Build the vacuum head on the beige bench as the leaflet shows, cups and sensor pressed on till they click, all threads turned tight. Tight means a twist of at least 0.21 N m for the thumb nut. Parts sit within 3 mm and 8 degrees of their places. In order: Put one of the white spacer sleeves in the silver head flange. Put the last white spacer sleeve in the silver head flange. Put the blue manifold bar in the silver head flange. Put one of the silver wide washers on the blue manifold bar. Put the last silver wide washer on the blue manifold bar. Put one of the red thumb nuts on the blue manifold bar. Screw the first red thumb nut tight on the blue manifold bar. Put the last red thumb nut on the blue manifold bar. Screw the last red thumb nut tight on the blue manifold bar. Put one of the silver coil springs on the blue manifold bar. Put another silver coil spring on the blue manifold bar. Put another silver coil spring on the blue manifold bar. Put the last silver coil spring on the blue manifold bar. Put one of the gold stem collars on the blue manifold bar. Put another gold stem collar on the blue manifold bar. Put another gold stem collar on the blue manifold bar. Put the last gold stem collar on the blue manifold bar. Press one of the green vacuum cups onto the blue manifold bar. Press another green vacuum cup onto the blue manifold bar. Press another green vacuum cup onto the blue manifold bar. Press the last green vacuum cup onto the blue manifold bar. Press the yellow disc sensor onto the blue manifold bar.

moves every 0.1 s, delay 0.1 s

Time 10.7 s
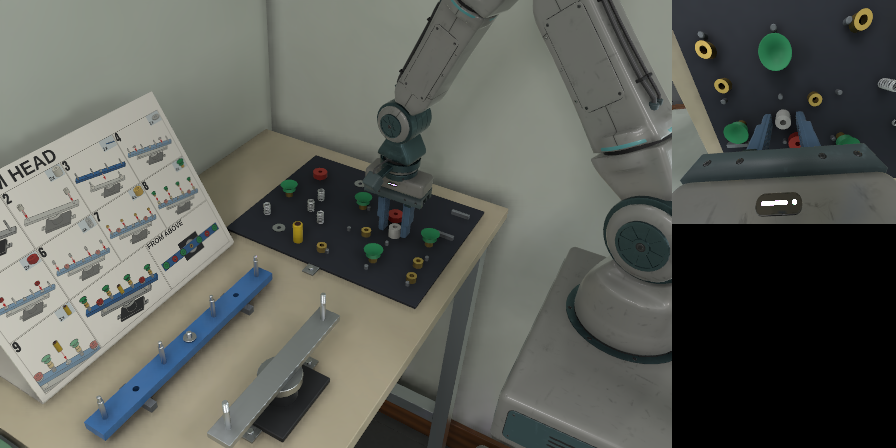C537 R527680487499600501415499552028e561546457

hold
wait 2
R499490498
R497479494
R490468482
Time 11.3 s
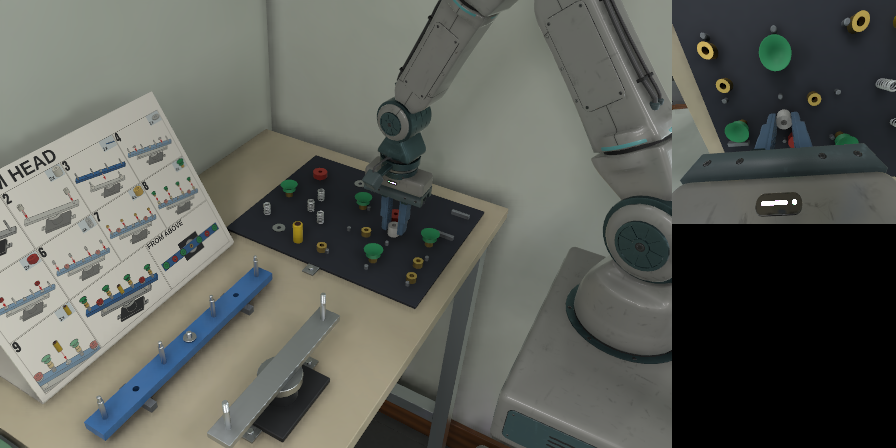C537 R527678486499600501415499552020e561546456

R484464469
R477467459
R475474453
R473482450
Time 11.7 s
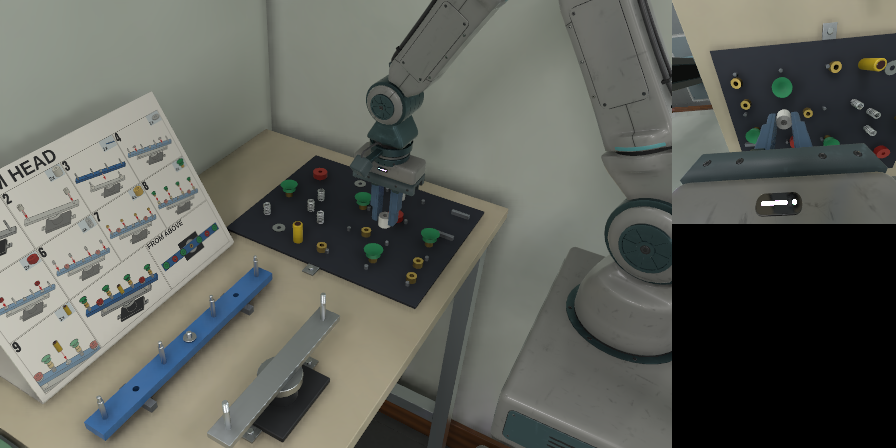C537 R520665473499600501414499552020e565538445

R472485449
R472486449
R472485449
R472486449
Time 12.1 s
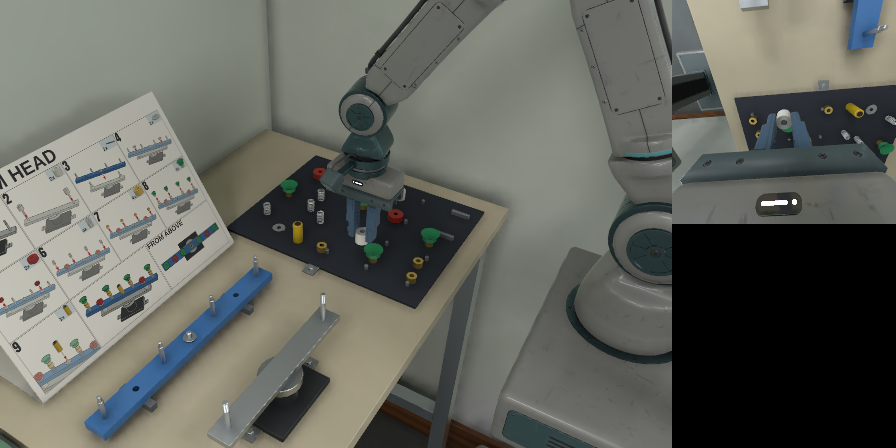C537 R509659453500600501414499552020e564535433

R472486449500501500500
R472487449
R472486448
R472486448
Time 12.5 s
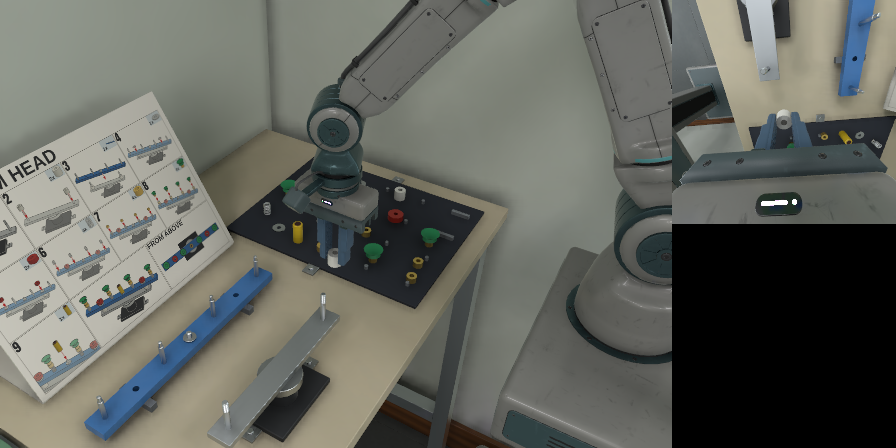C537 R499653432500600501415499553020e561534425

R472486449
R472487449
R472487449
R472487449
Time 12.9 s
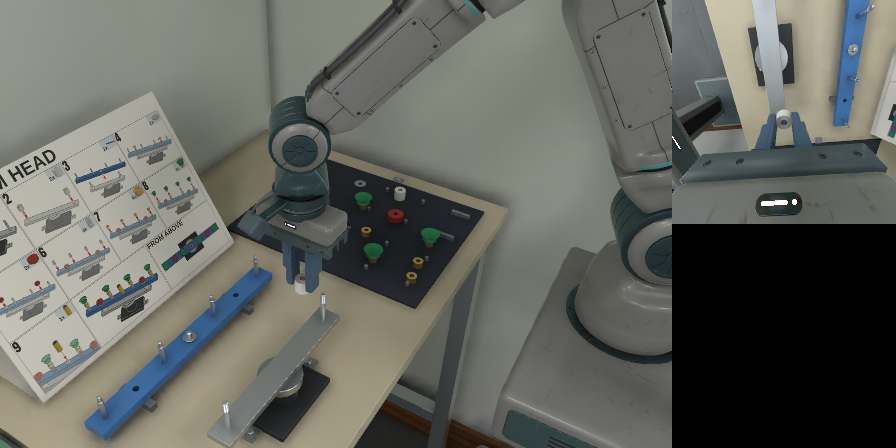C537 R488648412500600501415500552020e557535417

R472487448e484509478
R472488448
R472489448
R472495449
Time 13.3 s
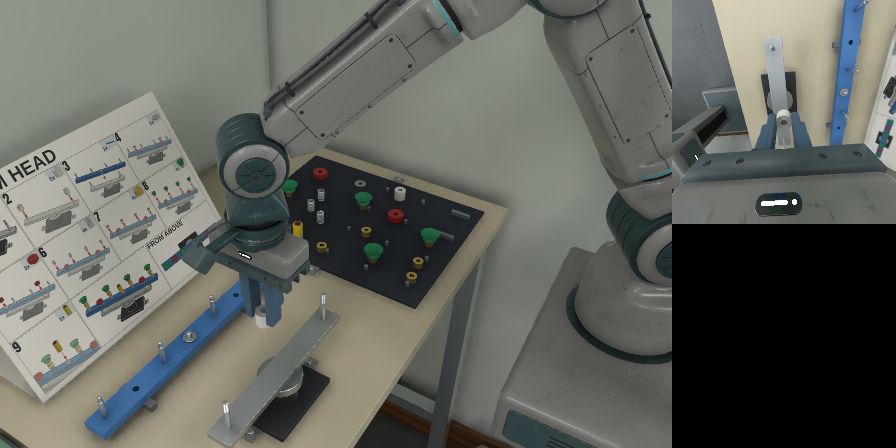C537 R476643391500600500415500552020e551539409

R473503452
R479517462
R487526475
R494526488
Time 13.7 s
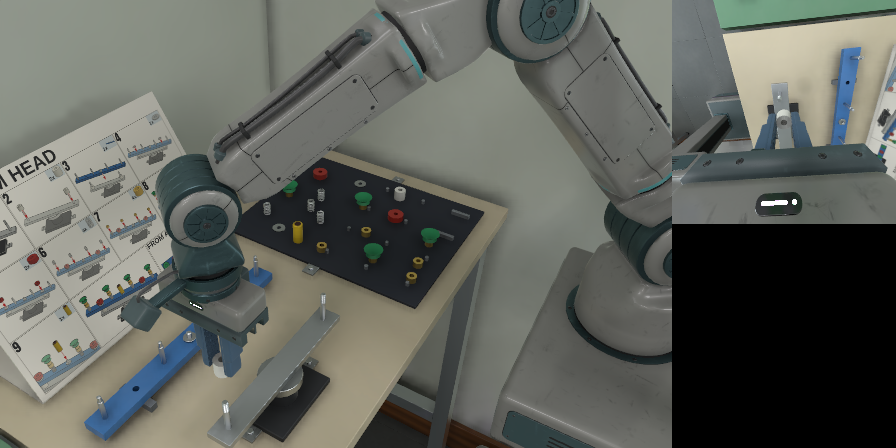C537 R467646373500600500415500552020e541546401

R498518496
R500509500
hold
hold
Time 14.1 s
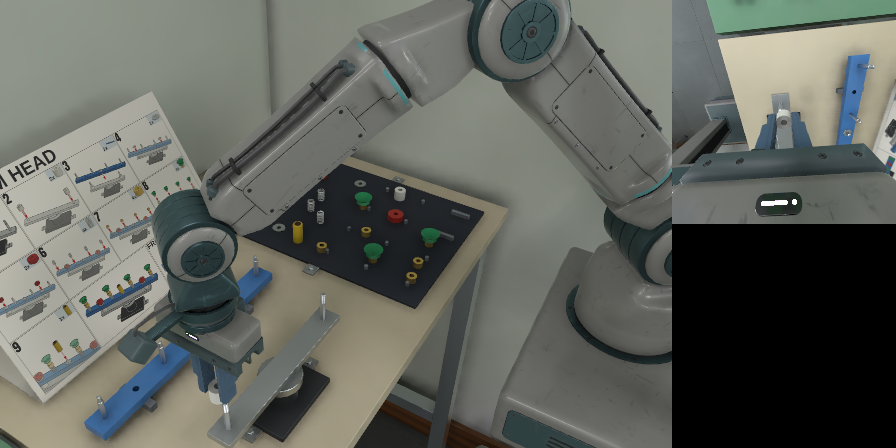C537 R466652371500600500415500552020e537550399

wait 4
R501500499
R503500499
R505500498
R505501499
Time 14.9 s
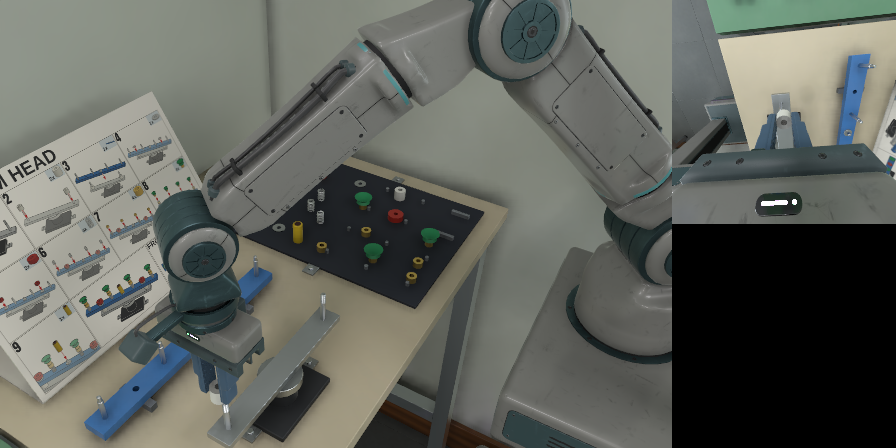C537 R466652371500600500415500552020e537550399

R502503499
R500504500
R500505500
R501505500
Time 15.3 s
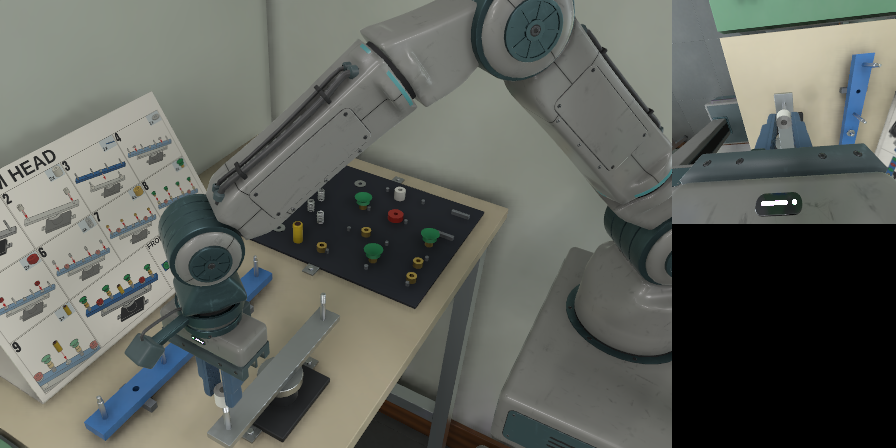C537 R468653371500600500415500552020e537550399

R500505500
R500505500
R500505500
R501505501
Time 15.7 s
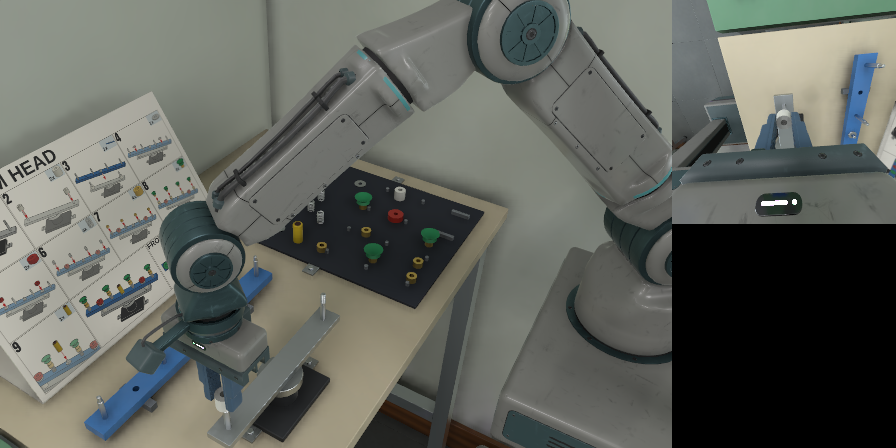C537 R468655371500600500415500552020e537551399

R501505502
R500504501
R498503499
R500502498
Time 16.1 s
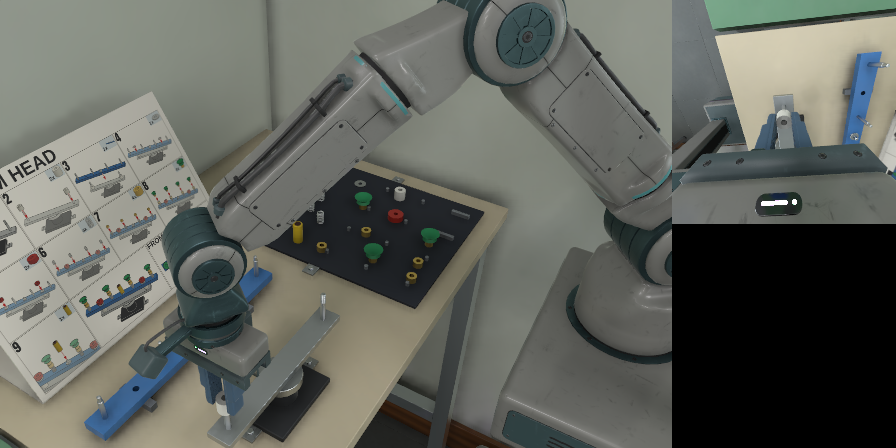C537 R468657371500600500415500552020e536551399

R502502499
R501502501
R500502502
R499503501
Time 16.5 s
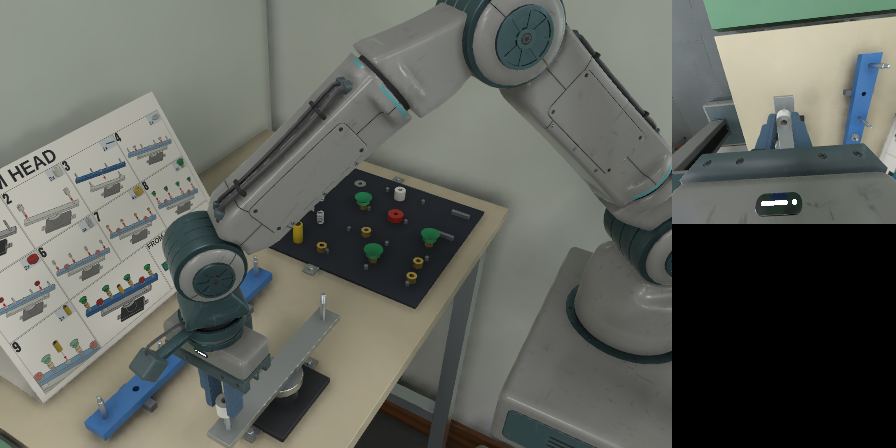C537 R468658371500600500415500552020e536552398

R500502498
R500503498
R501504500
R500505500
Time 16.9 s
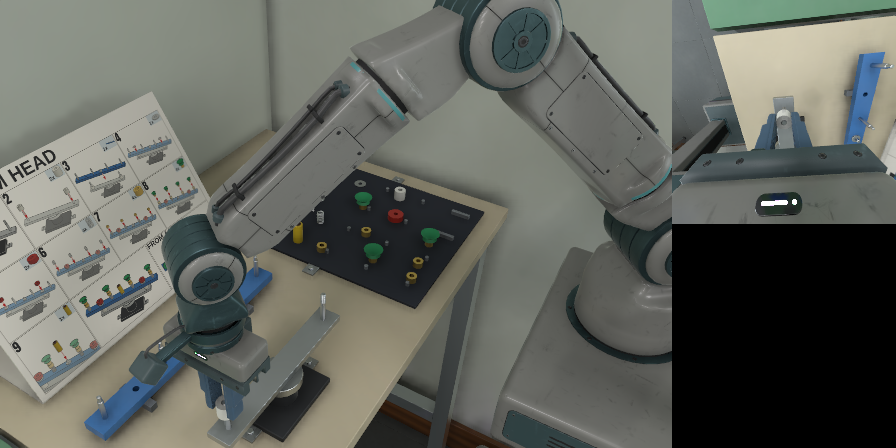C537 R468659371500600500415500552020e535552398

R500506501
R500505500
R500505500
R500505500
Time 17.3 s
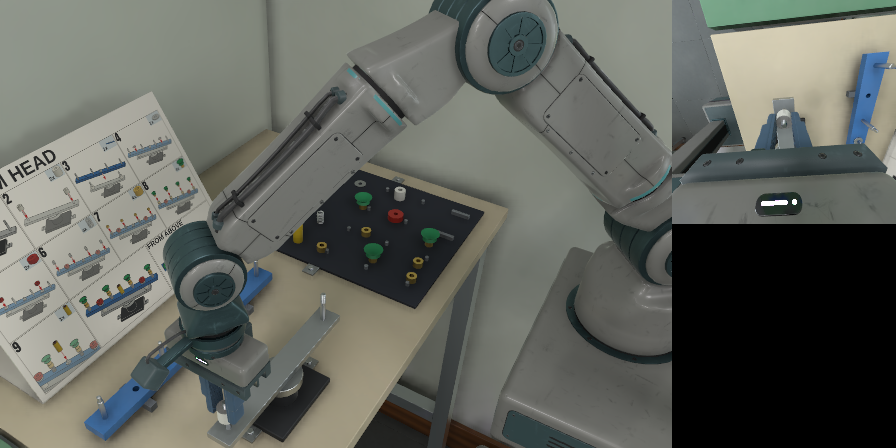C537 R468661371500600500415500552020e534553398

R500506500
R500505500
R500505500
R500505500
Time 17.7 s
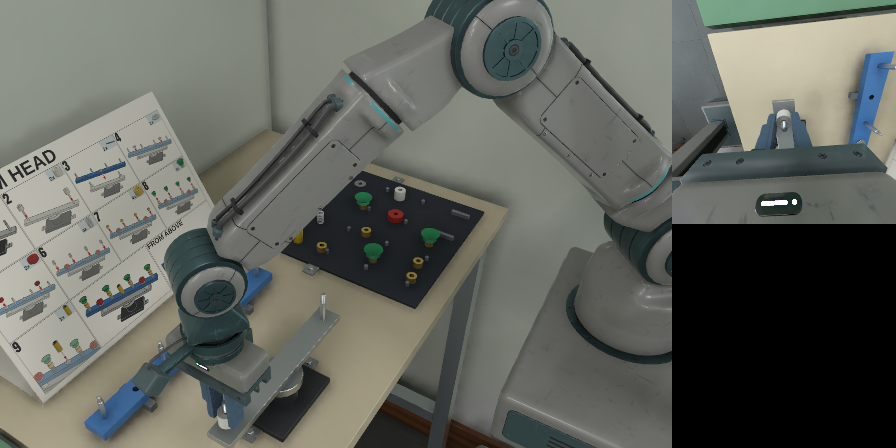C537 R468663371500600500415500552020e533554398

R501505500
R500505500
R500505500
R500504500
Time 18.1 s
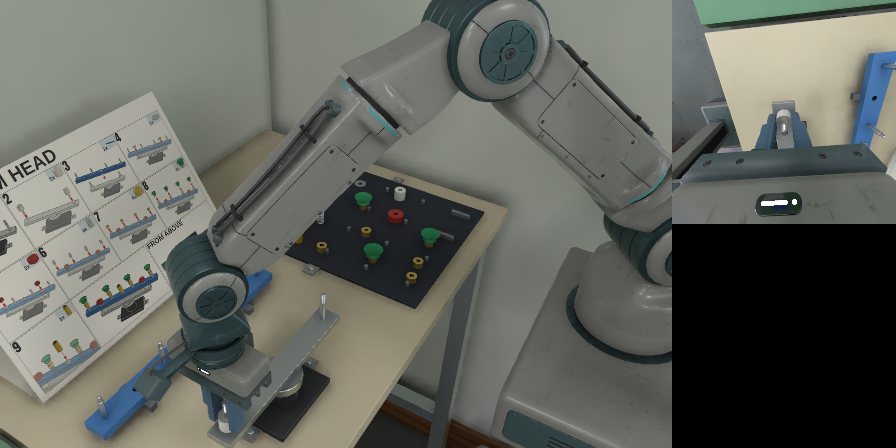C537 R468665371500600500415500552020e533555398

hold
hold
R500500500500500500510
hold
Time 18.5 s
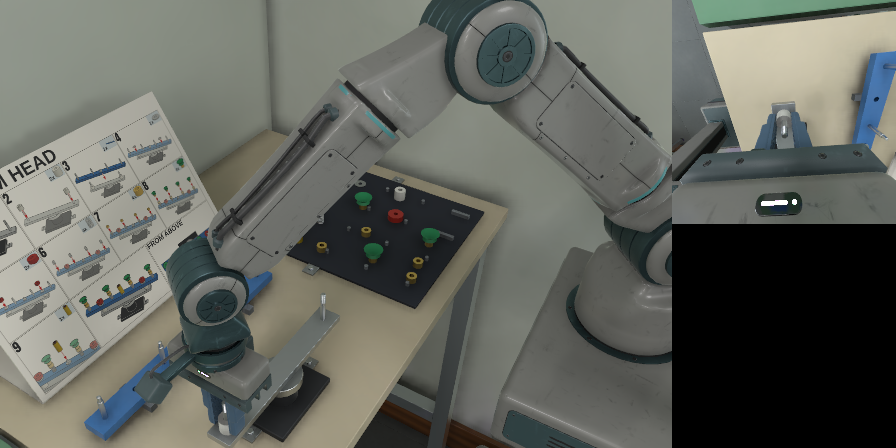C537 R468666371500600500415500552020e532555398

hold
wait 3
R501490502
R502478505
R506464514
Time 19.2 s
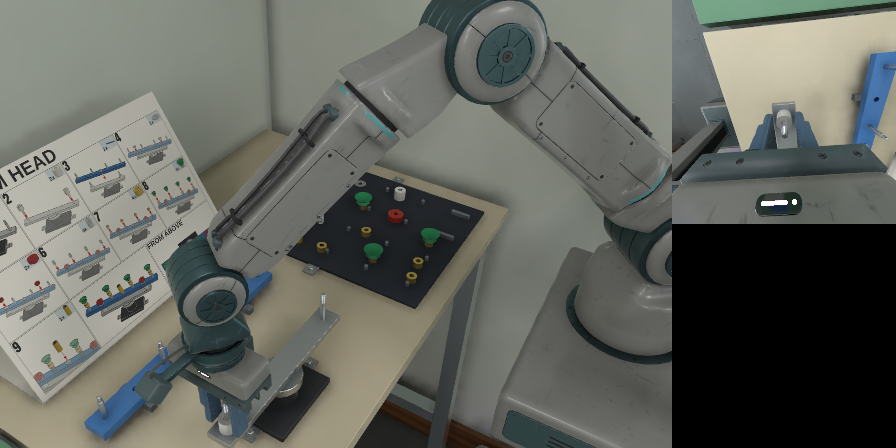C537 R468666371500600500415500552030e533555398

R512458525
R517463538
R521474547500500500504
R524487553
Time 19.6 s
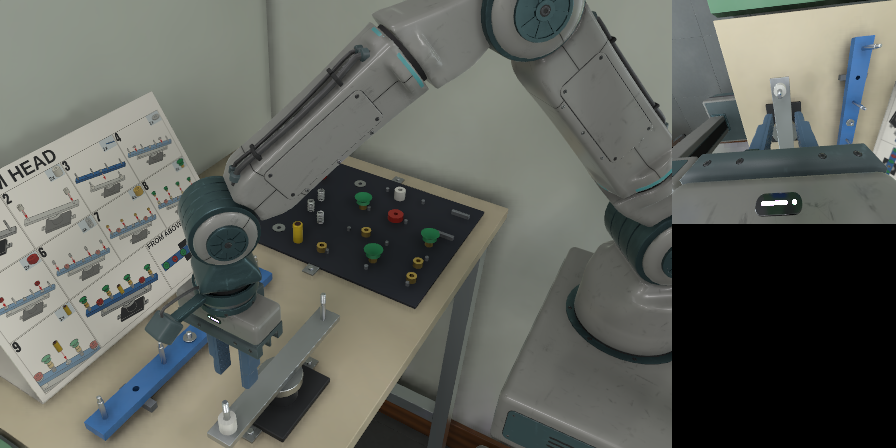C537 R472651380499600500415499552030e542545404

R525495555
R525502555500500499500
R525506555
R525508555
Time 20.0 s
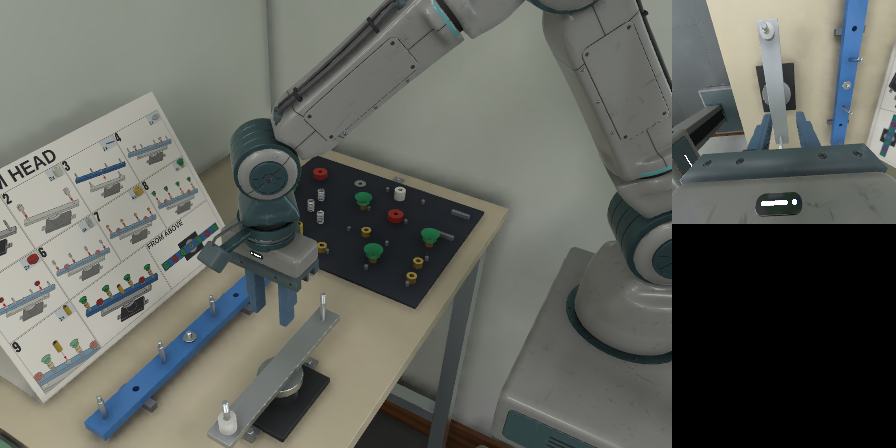C537 R481648401499600500415499552034e551538413

R525509555
R525510554
R525511554
R525510555e508498517
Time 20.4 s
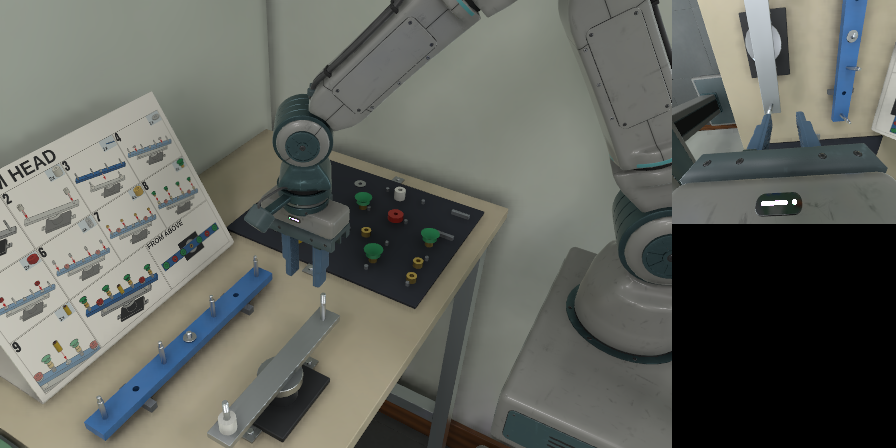C537 R491652423500600500415500552034e557536422

R525510555
R525510555
R525510554
R524510555
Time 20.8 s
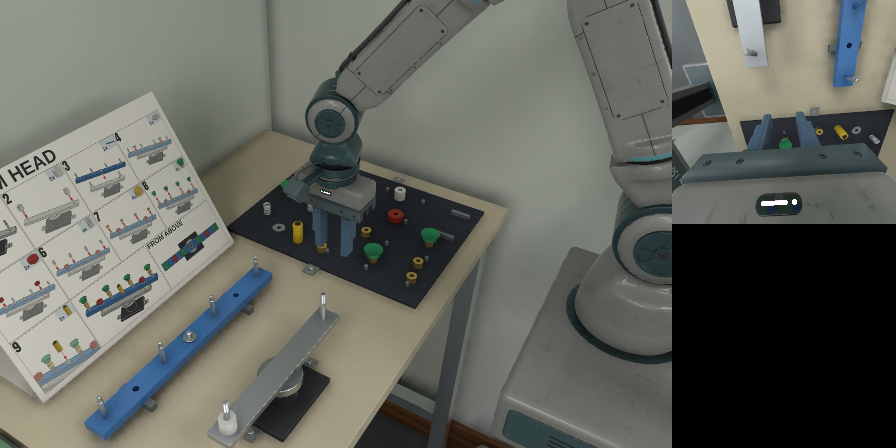C537 R501656445500600500415500552034e560535429

R524510554
R525511555
R525511555500499500500
R525510555
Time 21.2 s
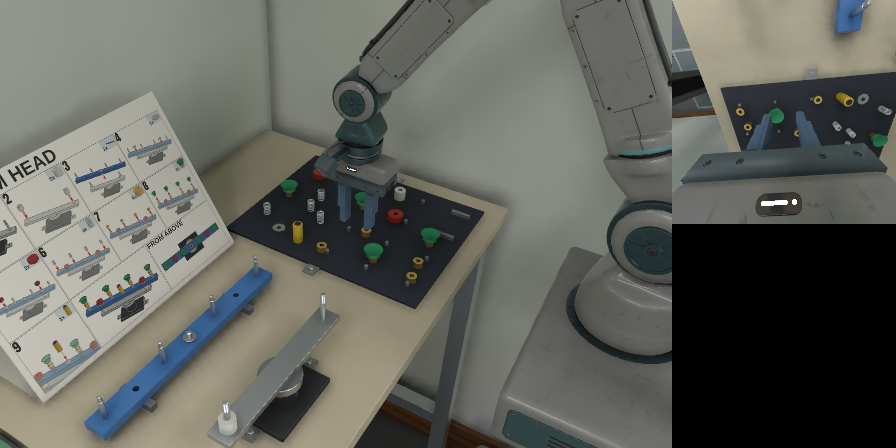C537 R510660467500600500415500552034e563537439

R524510554
R525510554
R525511554
R525511555
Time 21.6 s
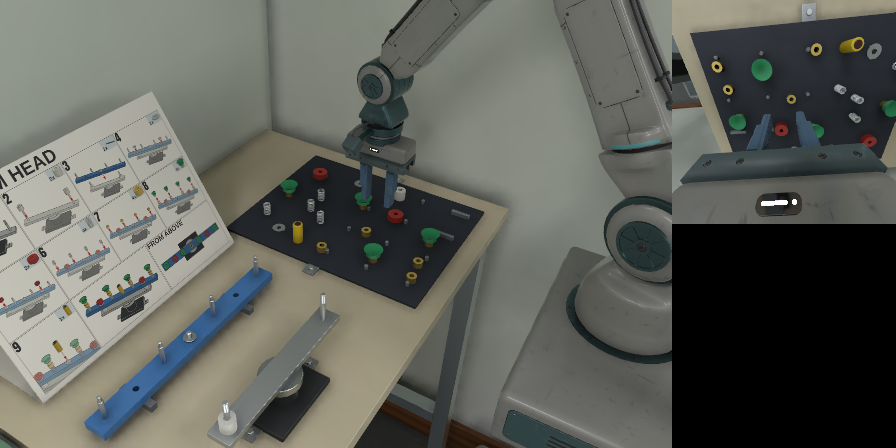C537 R520664489500600500414500552034e565541451

R524511553
R521510548e505515526
R518510539e503514521
R512510526
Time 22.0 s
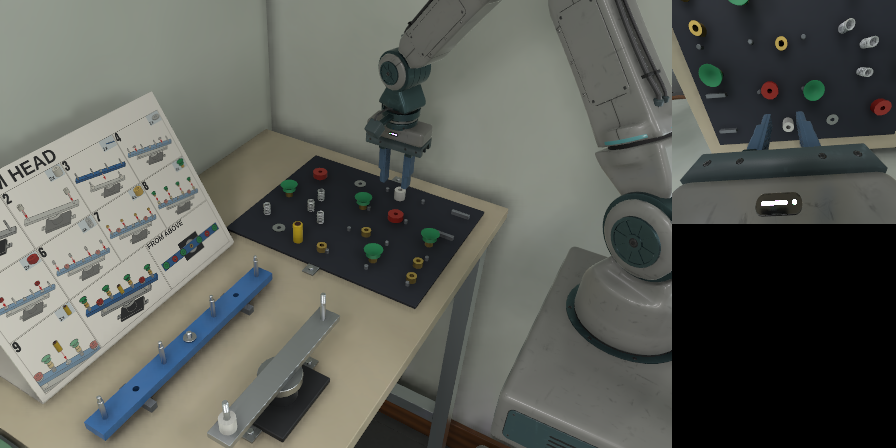C537 R529668510500600500414500552034e568547464

R507510514
R502506505
hold
hold
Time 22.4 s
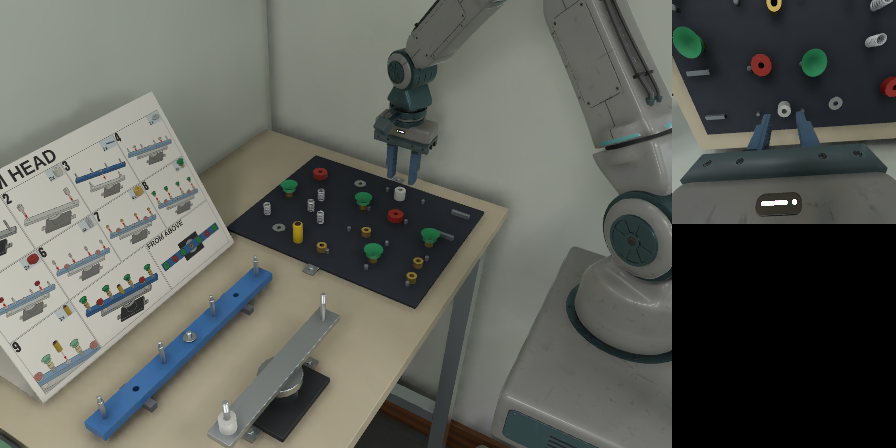C537 R532672518500600500414499552034e569551468

hold
R500505500
R499510500
R499515500
R499515500
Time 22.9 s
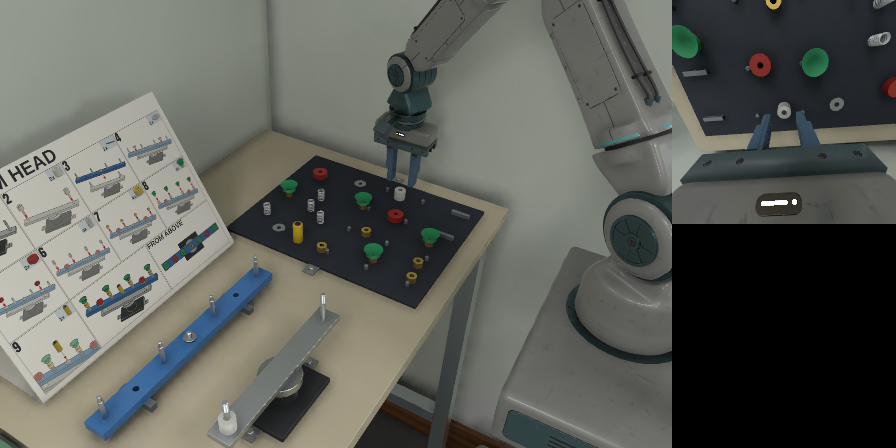C537 R532674518500600500414499552034e568552469

R500514500
R500511500
R500507500
R500504500
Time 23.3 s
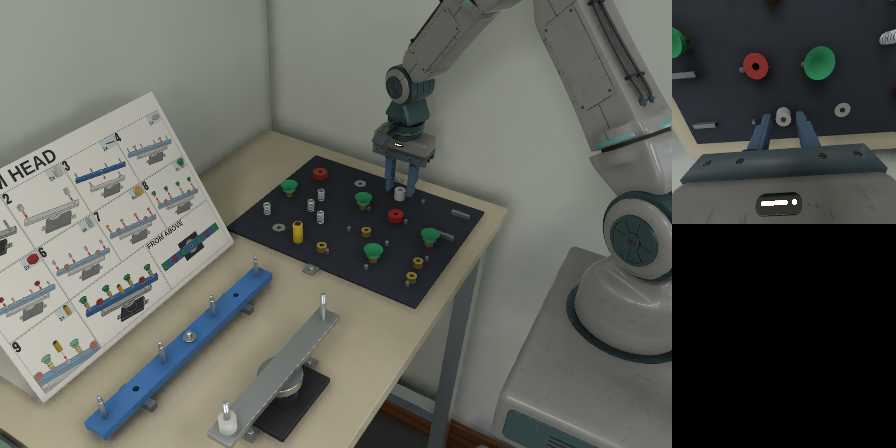C537 R532679518500600500414499552034e567555472

hold
hold
R500500500500500500466
hold
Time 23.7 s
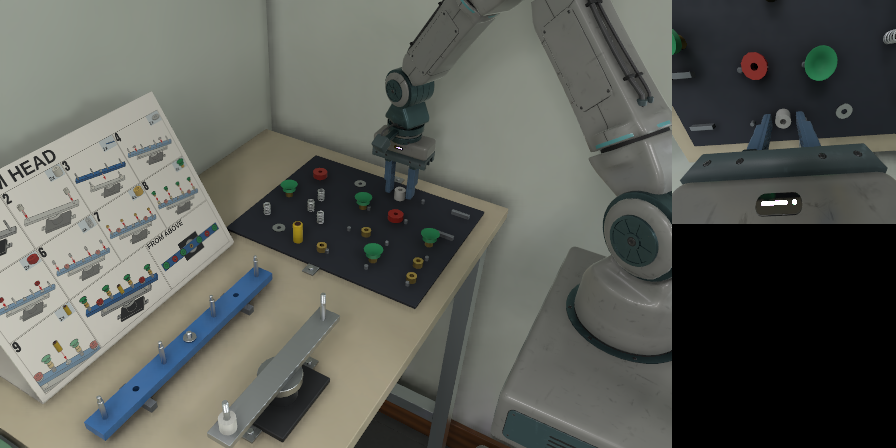C537 R532680518500600501414499552034e566555472

hold
hold
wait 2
R499492496
R497483490
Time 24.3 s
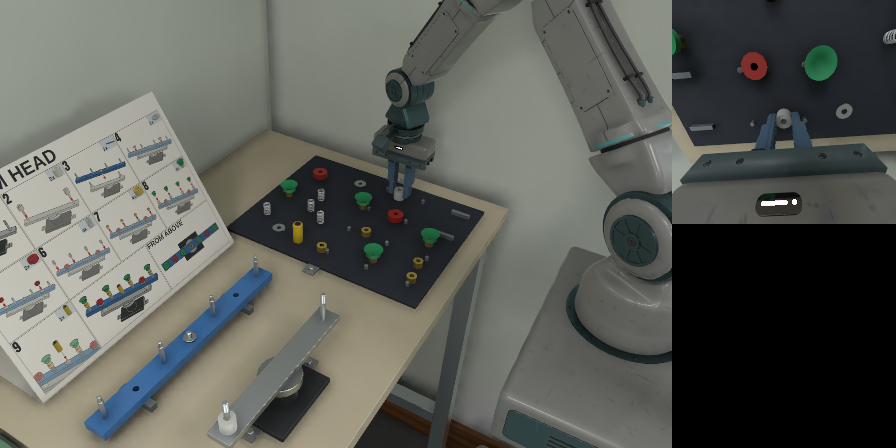C537 R532680518500600501414499552020e566555472

R491476475
R485476461
R481479452
R480482449
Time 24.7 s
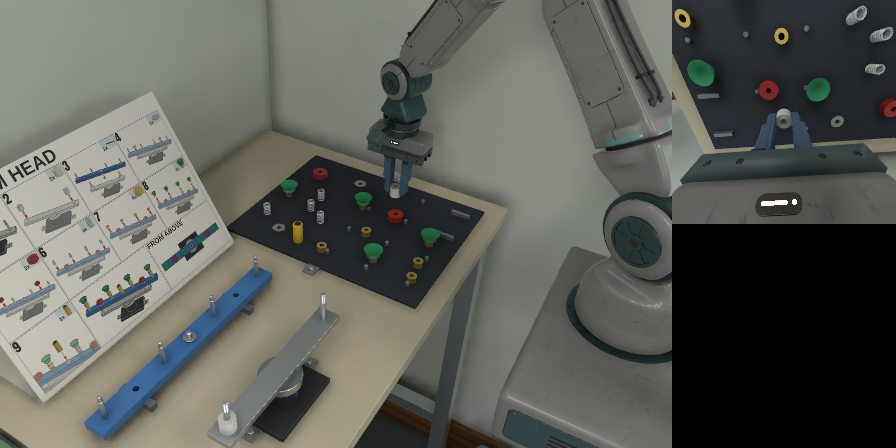C537 R528672506499600501414499552020e567548464

R481484448
R481485448
R481485448
R480485448
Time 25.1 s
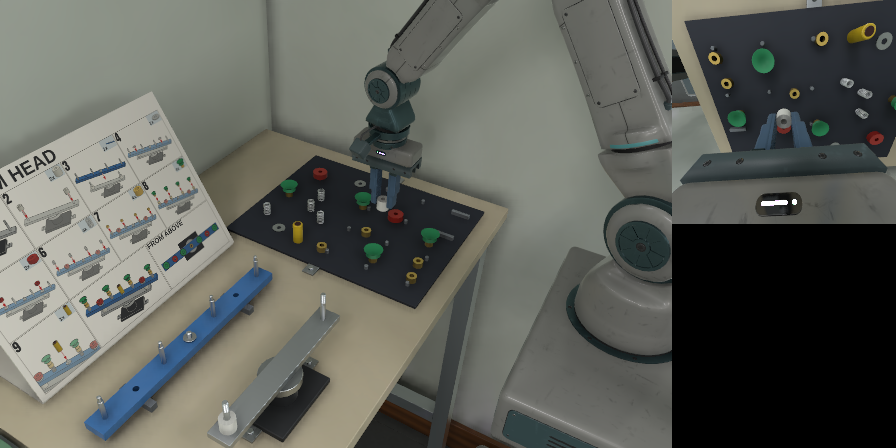C537 R520665486499600501414499552020e565541451

R480485448
R481485448
R481485448
R481485448499500500500
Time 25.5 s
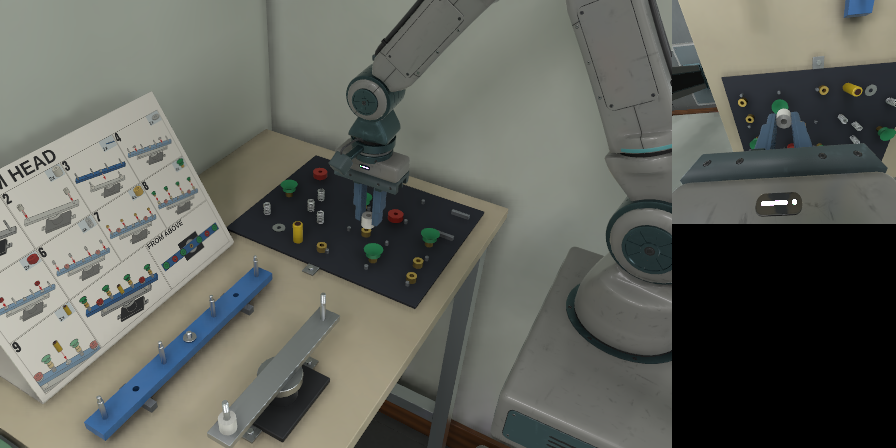C537 R513659465500600501414499552020e565536439

R480485448
R480485448
R480485448
R480485449
